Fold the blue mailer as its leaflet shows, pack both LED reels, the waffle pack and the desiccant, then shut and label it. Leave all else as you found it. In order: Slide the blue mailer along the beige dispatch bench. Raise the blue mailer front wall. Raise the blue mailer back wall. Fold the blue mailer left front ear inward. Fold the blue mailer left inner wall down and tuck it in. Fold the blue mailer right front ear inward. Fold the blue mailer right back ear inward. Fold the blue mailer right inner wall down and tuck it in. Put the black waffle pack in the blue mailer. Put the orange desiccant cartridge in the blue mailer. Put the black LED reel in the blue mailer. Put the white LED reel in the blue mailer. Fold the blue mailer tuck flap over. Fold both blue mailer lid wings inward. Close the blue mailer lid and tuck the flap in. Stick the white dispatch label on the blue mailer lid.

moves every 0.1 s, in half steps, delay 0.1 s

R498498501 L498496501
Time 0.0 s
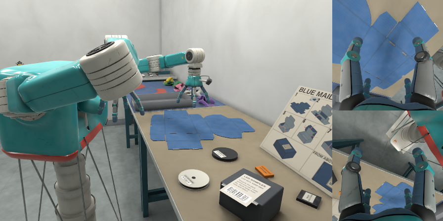C517 R463554427500600500506500600126t500427623i572500623m500572623r428500623e475511357 L534565506501600499495499400126t500573623i573500623m500427623r427500623e485526559

R498494501 L498492501
R498482501e500492500 L498480501e497486499
R497468499e501480502 L497466499e497472499
R496456500e498468501 L497454499e497458497
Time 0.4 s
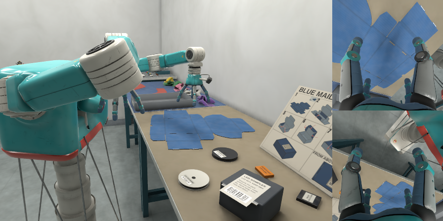C517 R463552427500600500506500600126t500427623i572500623m500572623r428500623e475510357 L534563506500600499495499400126t500573623i573500623m500427623r427500623e485525559

R496446500e496462501 L497446499e497454497
R498454501e498466501 L498454501e497462497
R500458500e498464501 L498456501e497462499
R498454501e498460501 L498454501e497456499
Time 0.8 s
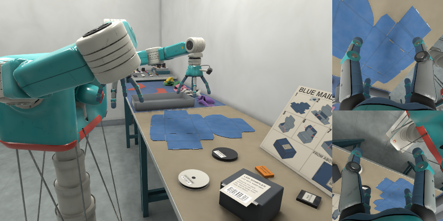C517 R463542427500600500506500600126t500427623i572500623m500572623r428500623e475503357 L533553506500600499495499400126t500573623i573500623m500427623r427500623e485516558

R498454501e498460501 L497454499e497454499
R498454501e498460501 L497456499e497456499
R497454499e498460501 L498456501e497456499
R497452499e498460501 L498452501e497454499
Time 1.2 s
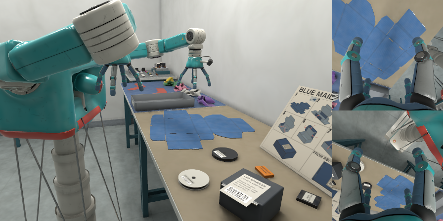C517 R463531427500600500506500600126t500427623i572500623m500572623r428500623e474492357 L533542506500600499495499400126t500573623i573500623m500427623r427500623e484503558

R498452501e498460501 L498452501e497454499
R498458501e498464501 L498458501e499460498
R498462501e500468500 L500462500e499466498
R500470500e502472499 L500470500e500468500
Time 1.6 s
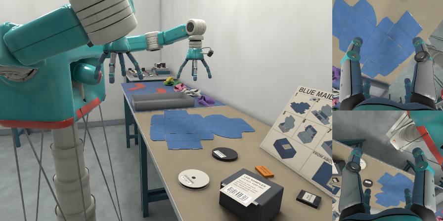C517 R463523427500600500506500600126t500427623i572500623m500572623r428500623e474485357 L534534506500600499495499400126t500573623i573500623m500427623r427500623e484496557

R498482501 L497482499e500478500
hold
R497498499
hold
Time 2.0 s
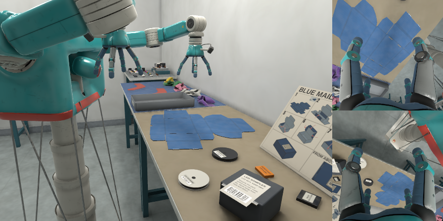C517 R463520427500600500506500600126t500427623i572500623m500572623r428500623e474482357 L534531506500600499495499400126t500573623i573500623m500427623r427500623e484492557

L498494501
hold
B495500500
B482500500
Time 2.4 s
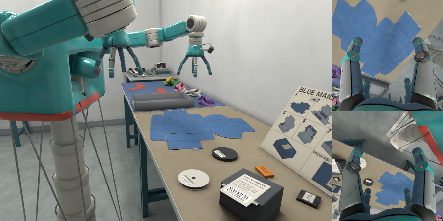C517 R463520427500600500506500600126t500427623i572500623m500572623r428500623e473481357 L533531506500600499495499400126t500573623i573500623m500427623r427500623e483492558

B468500500
B463500500
B468500500
B482500501
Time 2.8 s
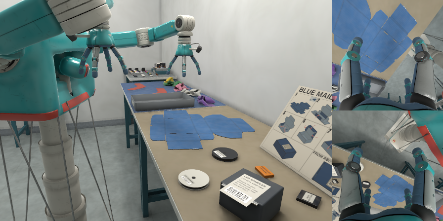C517 R447520428501600500506500600126t500427623i572500623m500572623r428500623e459481358 L517530507501600499495499400126t500573623i573500623m500427623r427500623e469492558

B494500506
B498500519
B498500536
R489494504 L489492504 B498501549
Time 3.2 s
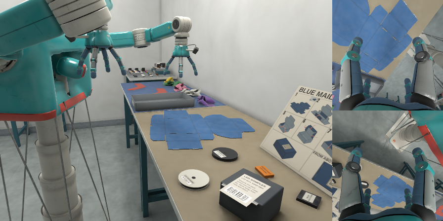C517 R449520430500600500501500600126t500427623i572500623m500572623r428500623e463482361 L515531513500600499500499400126t500573623i573500623m500427623r427500623e462492562

B498503558
L503500503 B499504568
B499506574
B498508570
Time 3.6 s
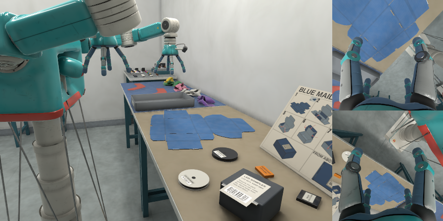C517 R452520440500600500485500599126t500427623i572500623m500572623r428500623e474481372 L504531533501600499516499401126t500573623i573500623m500427623r427500623e447492571

R497498499 B498511563
B498513555
B498515542
B498517529
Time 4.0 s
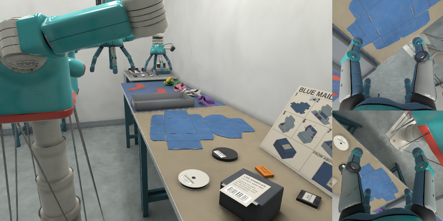C517 R454520452500600500467500594126t500427623i572500623m500572623r428500623e491482392 L488531553501600499534499406126t500573623i573500623m500427623r427500623e421492580

L499496496 B498518514
R497496497
hold
hold
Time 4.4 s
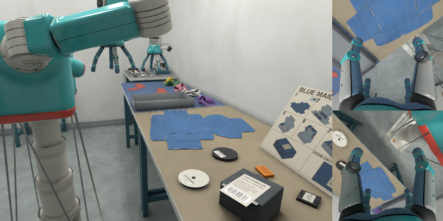C517 R453520453500600500465500594126t500427623i572500623m500572623r428500623e492481394 L485531554501600499536499407126t500573623i573500623m500427623r427500623e419492580

L499498498
hold
hold
hold
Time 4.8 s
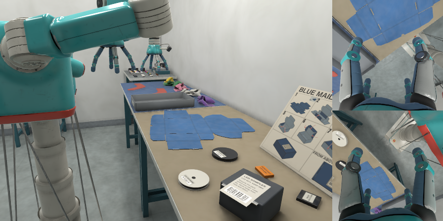C517 R453520453500600500464500593126t500427623i572500623m500572623r428500623e492481394 L485531554501600500536499407126t500573623i573500623m500427623r427500623e418492580

hold
hold
B500500500
L499498496498500501500
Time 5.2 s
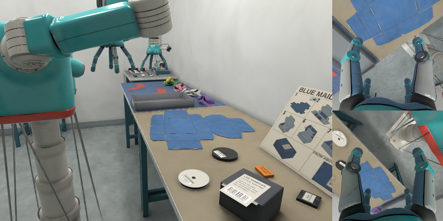C517 R453520453500600500464500593126t500427623i572500623m500572623r428500623e492481394 L484531554501600499537499407126t500573623i573500623m500427623r427500623e417492580

L496500491494500500500
L502506482489502500500
L508510476485502499500e502508499
R499498498 L507510467478500500500e503506497
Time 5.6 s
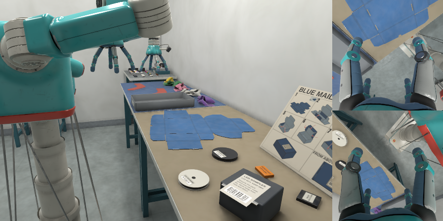C517 R453520453500600500464500593126t500427623i572500623m500572623r428500623e492481394 L485533551500600492536492407126t500573623i573500623m500427623r427500623e418493580

L504510462474500499500e504510499
Re499502498 L505514457470500501500e503516497
L511506451466498500500e504508494
L511510446461494500500e506516498
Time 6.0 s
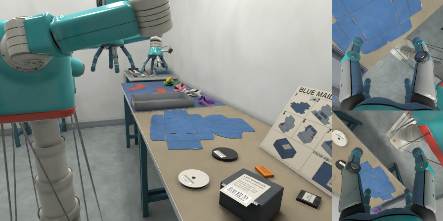C517 R453520453500600500464500593126t500427623i572500623m500572623r428500623e492481394 L487536541500596471536473411126t500573623i573500623m500427623r427500623e419495579

L514502441457492500500e504518499
L515500440452490499500e503526497
L522494442450486498500e504528499
L530486445448482499500e503522497
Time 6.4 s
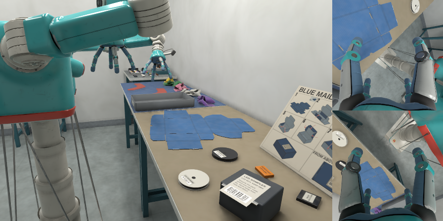C517 R453520453500600500464500593126t500427623i572500623m500572623r428500623e492481394 L492535528504580440542444428126t500573623i573500623m500427623r427500623e420500579

L533486448445478502500e502534495
R498494501 L543472455442472501500e500530496
L550476468441468502500e500534496
L559472481441462504500e502532495
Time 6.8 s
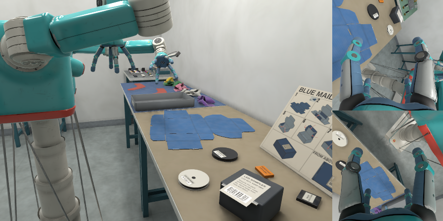C517 R453520453500600500464500593126t500427623i572500623m500572623r428500623e492481394 L500531519515553417552424461126t500573623i573500623m500427623r427500623e421505578

L567472495440458506500e502534493
L562476506440456512500e498536494
L543486505440462521500e493540498
L515494494437474531500e486542503
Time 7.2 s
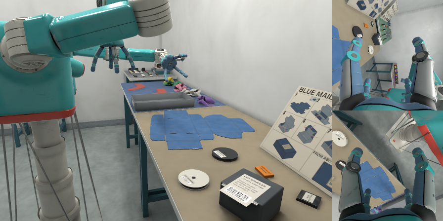C517 R453520453500600500464500593126t500427623i572500623m500572623r428500623e492481394 L514526518540516410562423514126t500573623i573500623m500427623r427500623e421512576

L494502485432484540500e483544505
L485504484430490547500e481542505
L485510489432492550500e476546505
L485518495430490553500e474548506
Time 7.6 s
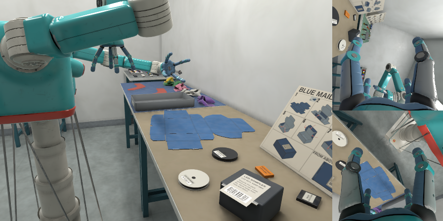C517 R453520453500600500464500593126t500427623i572500623m500572623r428500623e492481394 L513527516551483416578470554126t500573623i573500623m500427623r427500623e416523577

L487526501429490555500e472546505
L494536507432490561500e474540504
L514534520441484564500e478528504
L537520535461476565500e487506510
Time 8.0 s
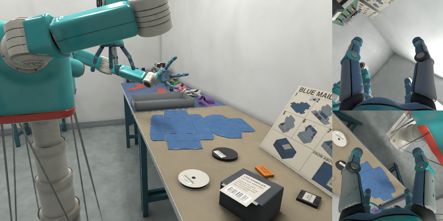C517 R453520453500600500464500593126t500427623i572500623m500572623r428500623e492481394 L514534518569472434572534561126t500573623i573500623m500427623r427500623e411531578

L548506546478472560500e494488511
L544500547487474554500
L531502541489476554500
L519506538489478554500
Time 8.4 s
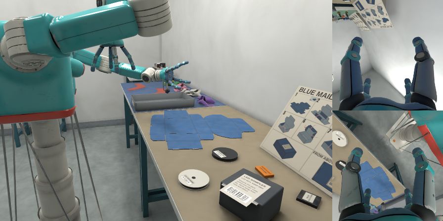C517 R453520453500600500464500593126t500427623i572500623m500572623r428500623e492481394 L524536528587498451538567564126t500573623i573500623m500427623r427500623e410527581

L507508534491482553500
L496508527491484553500e500478511
L485508521492486550500e497486508
L478518515492488550500e500488504
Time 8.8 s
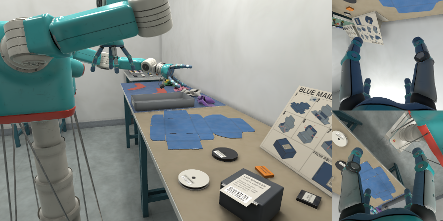C517 R453520453500600500464500593126t500427623i572500623m500572623r428500623e492481394 L523539534587529460501579561126t500573623i573500623m500427623r427500623e410523583

L479540512499490552500e510484498
L485578510507490557500e526490484
L487608510515490561500
L481616512520492561500
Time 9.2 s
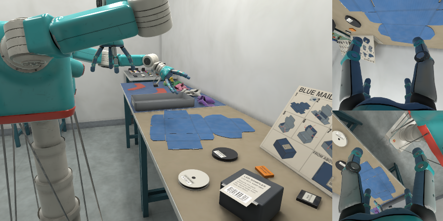C517 R453520453500600500464500593126t500427623i572500623m500572623r428500623e492481394 L520556537570564469464570562126t500573623i573500623m500427623r427500623e414521580

L473606513521494558500
L466588513519494555500
L463568515519494548500
L461554515519494544500
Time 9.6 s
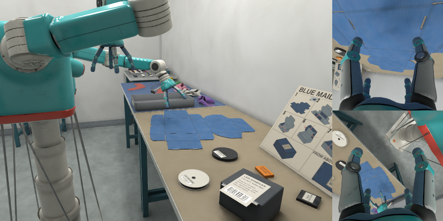C517 R453520453500600500464500593126t500427623i572500623m500572623r428500623e492481394 L512577540539590482438541567126t500573623i573500623m500427623r427500623e423520572

L463540515518496540500e528486468
L465530514514496535500
L468518512513496529500
L471512509512496525500
